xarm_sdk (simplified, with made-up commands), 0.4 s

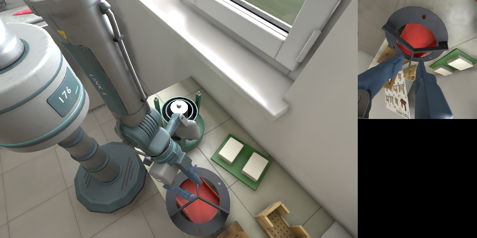R 592 -230 981, 52 -21 -82, 38 93 0, 32. Camera 568 -369 1510, -6 55 -83, 100 9 -2
arm.set_servo_cartesian([592.3, -229.9, 981.1, 180.0, 34.5, 157.7])
arm.set_gripper_position(304)

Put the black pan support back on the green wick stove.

arm.set_servo_cartesian([593.2, -235.7, 966.4, 179.8, 34.9, 156.9])
